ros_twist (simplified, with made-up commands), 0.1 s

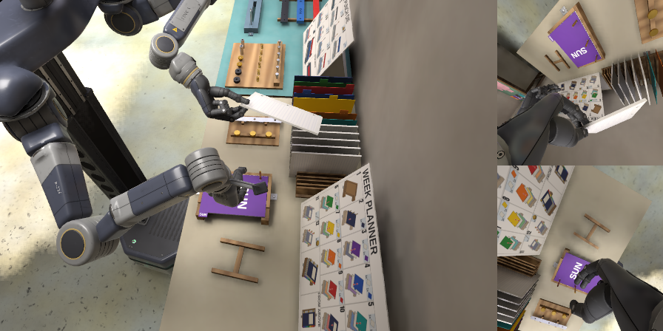R 532 -139 254, 6 84 -53, -3 -53 -85, 29, tips 15 25 124, 24 68 125, 6 69 125, -10 40 66, -21 39 60. L 496 15 359, 99 14 -5, -4 59 81, 0, tips 14 -38 125, 26 -50 125, 7 -53 124, -11 -43 56, -22 -42 51. Base. Camera 694 -528 956, -19 52 -84, 96 28 -5

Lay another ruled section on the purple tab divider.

right_twist: {linear: {x: 0.042, y: 0.098, z: 0.211}, angular: {x: 0.01, y: -0.05, z: -0.31}}
right_gripper: {position: 0.029}
right_thumb: {thumb_x: 0.000, thumb_y: 0.000, thumb_z: 0.000}
right_index: {index_x: 0.000, index_y: 0.000, index_z: 0.000}
right_middle: {middle_x: 0.000, middle_y: 0.000, middle_z: 0.000}
right_ring: {ring_x: 0.000, ring_y: 0.000, ring_z: 0.000}
right_little: {little_x: 0.000, little_y: 0.000, little_z: 0.000}
left_twist: {linear: {x: -0.032, y: 0.002, z: 0.009}, angular: {x: 0.20, y: -0.02, z: -0.02}}
left_gripper: {position: 0.001}
left_thumb: {thumb_x: 0.000, thumb_y: 0.000, thumb_z: 0.000}
left_index: {index_x: 0.000, index_y: 0.000, index_z: 0.000}
left_middle: {middle_x: 0.000, middle_y: 0.000, middle_z: 0.000}
left_ring: {ring_x: 0.000, ring_y: 0.000, ring_z: 0.000}
left_little: {little_x: 0.000, little_y: 0.000, little_z: 0.000}
cmd_vel: {linear: {x: 0.000, y: 0.000}, angular: {z: 0.00}}
